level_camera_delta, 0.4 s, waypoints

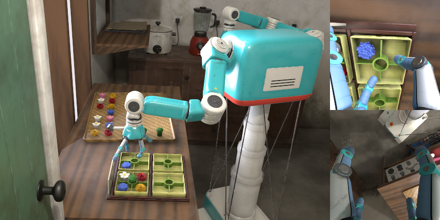R 364 512 1851, 0 100 0, -94 0 -33, 126, tips 0 -73 123, 72 0 123, 0 72 123, -72 0 123. L -87 729 1138, -1 100 1, -75 -2 66, 46, tips 0 30 124, 96 0 109, 0 -30 124, -96 0 109. Base. Camera 792, 2 43 90, 100 -5 0

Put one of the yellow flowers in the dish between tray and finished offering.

R500500500 L448486558501451498501t500500500i500500500m500500500r500500500
